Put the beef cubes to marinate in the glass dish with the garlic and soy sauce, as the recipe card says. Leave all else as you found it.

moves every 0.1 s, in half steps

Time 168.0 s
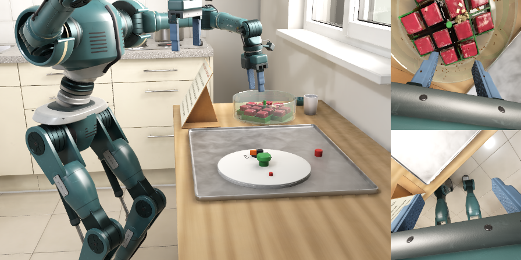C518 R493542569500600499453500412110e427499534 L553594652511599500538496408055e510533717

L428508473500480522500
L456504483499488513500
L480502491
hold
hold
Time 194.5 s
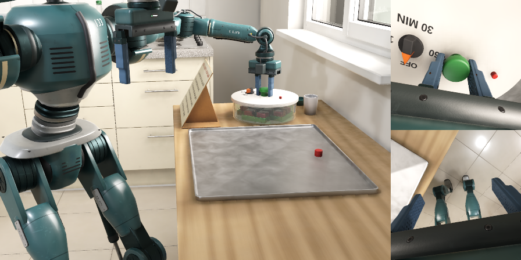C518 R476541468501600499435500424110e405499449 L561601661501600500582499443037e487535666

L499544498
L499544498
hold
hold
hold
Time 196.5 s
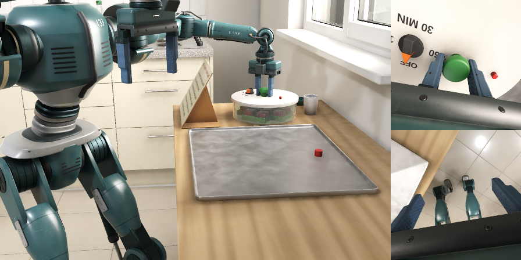C518 R477541468500600499435499424110e405499449 L561602662501600500582499443037e487536666

hold
hold
hold
hold
hold
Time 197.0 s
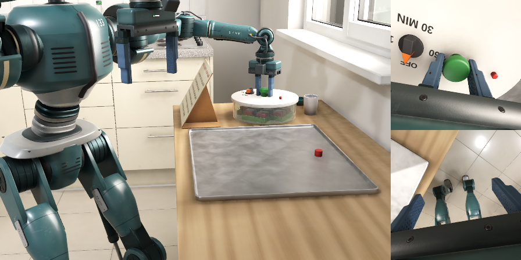C518 R477541468500600499435500424110e405499449 L561602662501600500582499443037e487536666

hold
hold
hold
hold
hold
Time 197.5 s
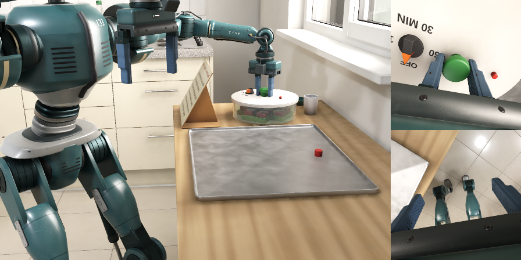C518 R477542468500600499435500424110e405499449 L561602662501600500582499443037e487536666

hold
hold
hold
hold
hold
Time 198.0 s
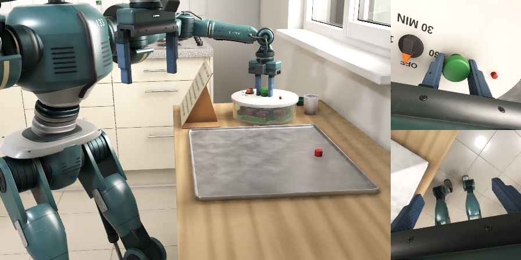C518 R477542468500600499435500424110e405499449 L561602662501600500582499443037e487536666

hold
hold
hold
hold
hold
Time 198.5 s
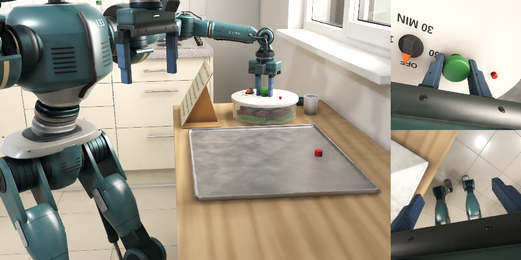C518 R477542468500600499435500424110e405499449 L561602662501600500582499443037e487536666

hold
hold
hold
hold
hold
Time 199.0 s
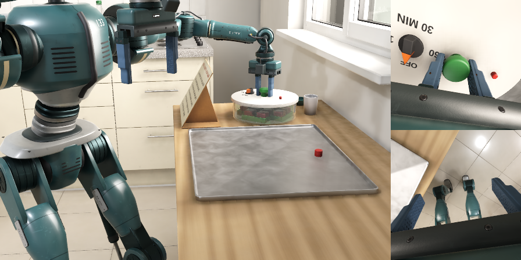C518 R477542468500600499435500424110e405499449 L561602662501600500582499443037e487536666

hold
L499498498500500500500
hold
hold
hold
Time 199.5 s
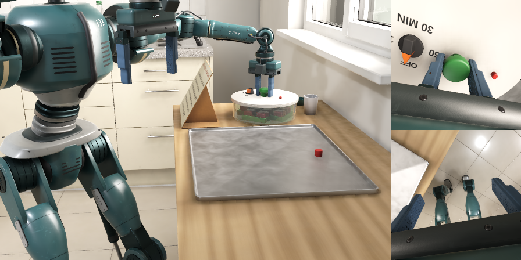C518 R477542468500600499435500424110e405499449 L561602662501600500582499443037e487536666

L500498500
hold
hold
hold
L500500500500500500515
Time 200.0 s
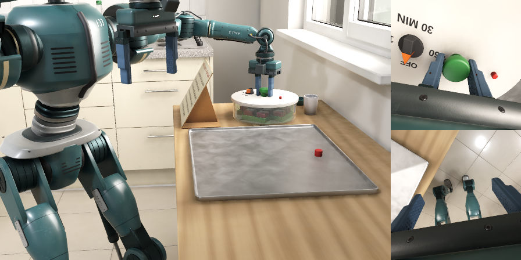C518 R477542468500600499435500424110e405499449 L561602662501600500582499443037e487536666

hold
hold
hold
L500498500
L499484498501500502500
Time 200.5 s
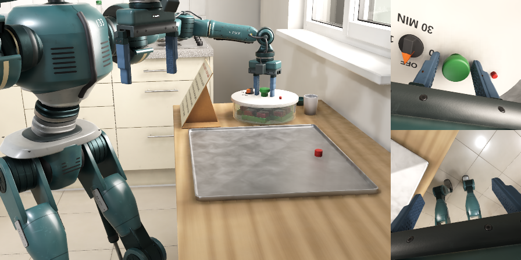C518 R477542468500600499435500424110e405499449 L561602662501600500582499443052e487536666

L500468496501500502488
L502450482501492502500
L508440461500484500500
L518456429499474498500
L523482407500464500500
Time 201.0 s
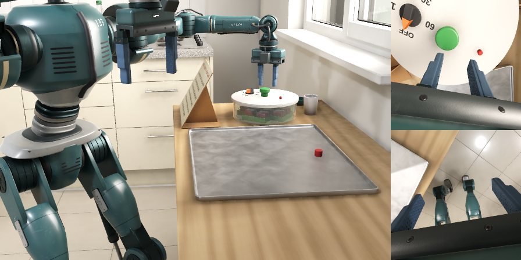C518 R477542468500600499435500424110e405499449 L563590654501600500588500453040e489535665

L525502395499458503500
L524510394498458501500
L525514395500458500500
L524518397500458500500
L524522397500458500500
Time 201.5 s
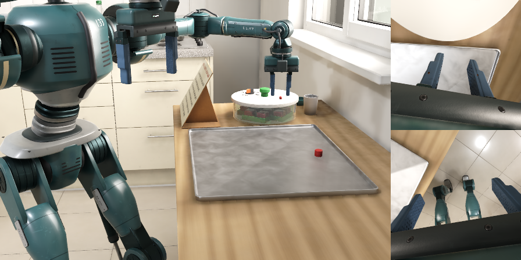C518 R477542468500600499435500424110e405499449 L570593623500600500600500492040e501534657

L525524398500458500500
L525524398500458500500
L525526398500458500500
Re500500500 L525526398499458498500e549500435
L525524398499458498500
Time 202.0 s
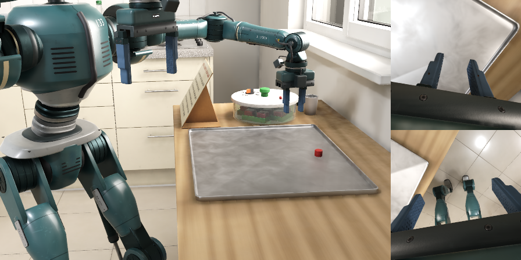C518 R477542468500600499435500424110e405499449 L576600599500600501597500526040e515536641

L525522398499458498500
L522526398500458500500
L524526397500458500500
L524524397500458500500
L524524401500460500500
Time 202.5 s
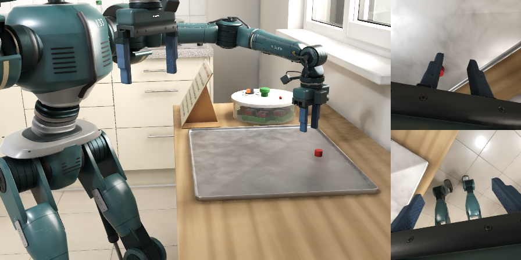C518 R477542468500600499435500424110e405499449 L582607569500600501577500563040e525538619

L523524407499462498500
L517520427499470498500
L510512453500480500500
L505504478
hold
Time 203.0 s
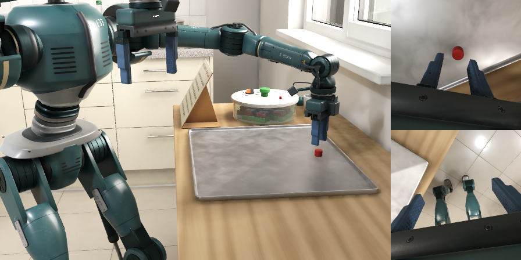C518 R477542468500600499435500424110e405499449 L586610555500600501564500577040e528541601

L502500499499500498500
hold
hold
hold
hold
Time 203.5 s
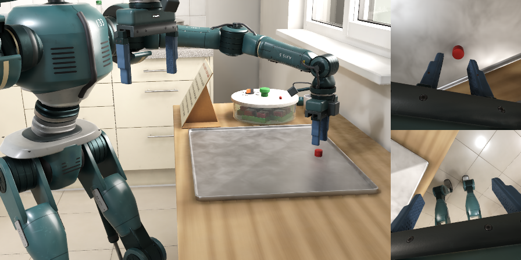C518 R477542468500600499435500424110e405499449 L586610555500600500564500577040e528541601

hold
hold
L499508503
L500518504
L502532506
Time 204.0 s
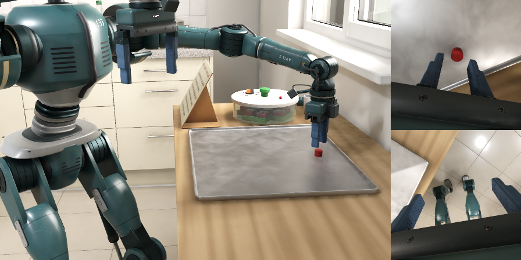C518 R477542468500600499435500424110e405499449 L586613556500600500563500577040e528542601

L503540505
L501536502
L500526500500500500470
L500512500
hold
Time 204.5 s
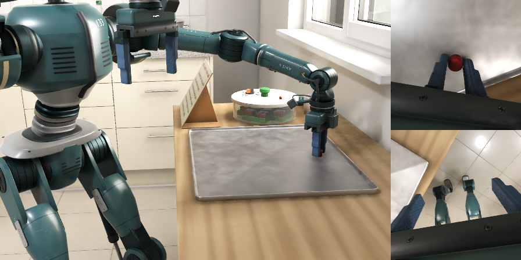C518 R477542468500600499435500424110e405499449 L586620556500600500564500577022e527546599

L500500500
hold
hold
L500498500
L500484500
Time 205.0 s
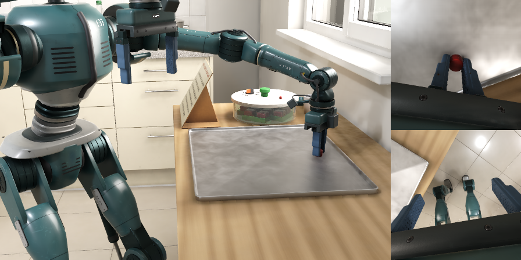C518 R477542468500600499435500424110e405499449 L586619556500600500564500577021e527546600

L500466500
L500436500
L501410502
L499396503500498500500
L498396511500494500500
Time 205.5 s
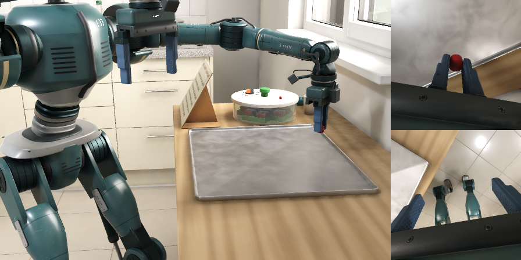C518 R477542468500600499435500424110e405499449 L586599557501600500563500578021e528538604

Re500500500 L493410538501484502500e496456541
L490430569501470502500
L488462591500458500500
L486486604498452501500
L487500609498450501500
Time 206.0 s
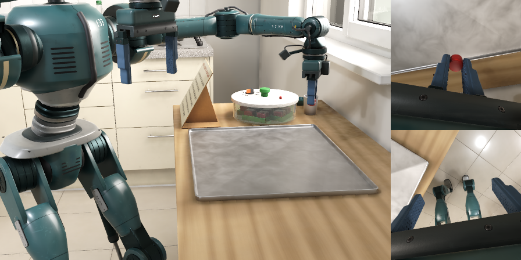C518 R477542468500600499435500424110e405499449 L583586578500600500534500594021e524531622

L487500609501450502500
L484500608501450502500
L484500608501450502500
L487502609500450500500
L487500609500450500500
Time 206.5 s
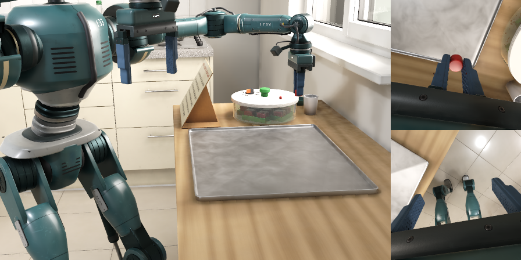C518 R477542468500600499435500424110e405499449 L580586606500600500488500599021e515533641

L484500608500450500500
L484500608501450502500
L486502607501450502500
L486502607500450500500
L487500606500450500500
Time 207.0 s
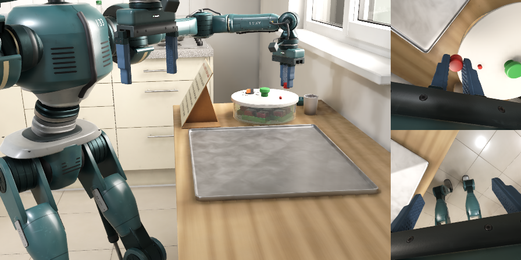C518 R477542468500600499435500424110e405499449 L576587635500600500445500584021e504534654

L488500599500454500500
L488500574503466501500
L493500548502478499500
L498500523500490500500
L500500507
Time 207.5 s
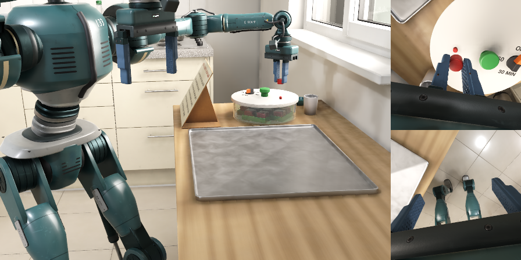C518 R477542468500600499435500424110e405499449 L574586649500600500427500569021e499535658

hold
hold
hold
hold
hold
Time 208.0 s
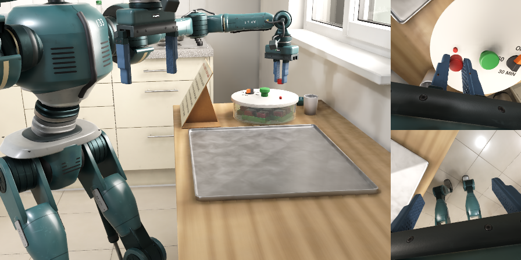C518 R477542468500600499435500424110e405499449 L574586649500600500428500569021e499535658

hold
hold
hold
hold
hold
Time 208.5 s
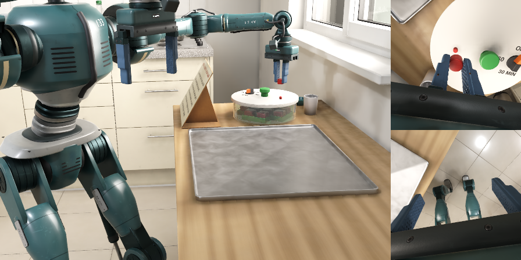C518 R477542468500600499435500424110e405499449 L574586649500600500428500569021e499535658

hold
hold
hold
hold
hold
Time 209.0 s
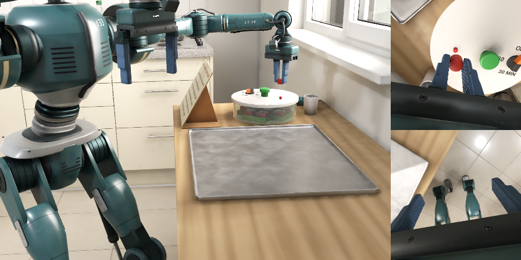C518 R477542468500600499435500424110e405499449 L574586649500600500428500569021e499535658

hold
hold
hold
hold
hold
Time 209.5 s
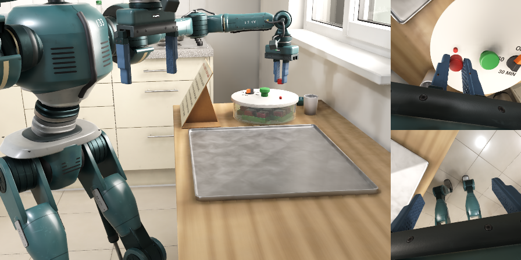C518 R477542468500600499435500424110e405499449 L574586649500600500428500569021e499535658

hold
hold
hold
hold
hold
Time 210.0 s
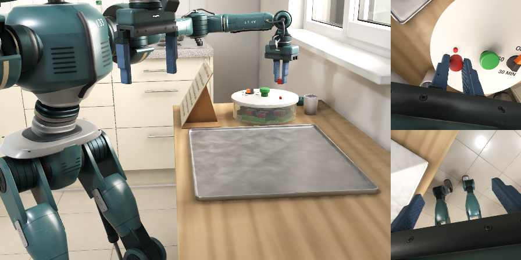C518 R477542468500600499435500424110e405499449 L574586649500600500428500569021e499535658

hold
hold
hold
hold
hold
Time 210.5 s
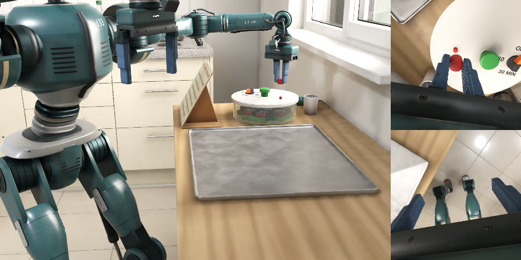C518 R477542468500600499435500424110e405499449 L574586649500600500428500569021e499535658

hold
hold
hold
L502514503
L503532505
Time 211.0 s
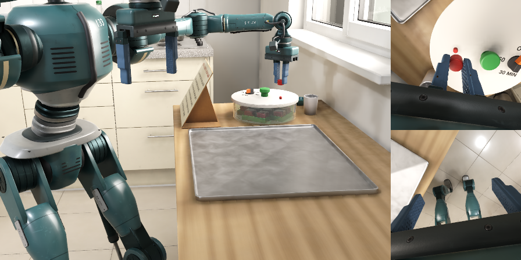C518 R477542468500600499435500424110e405499449 L574588650500600500428500569021e499535658

L503550505
L502556503
L501546502
L500530500
L500518500
